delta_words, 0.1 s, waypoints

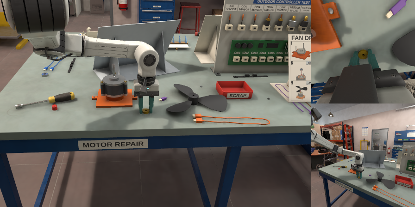R -17 586 947, 0 100 0, 100 0 9, 29. Base. Camera 1479, 2 51 86, 100 -4 0

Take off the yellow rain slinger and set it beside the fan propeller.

R down 1 tipaway 0 open 15 B500500500
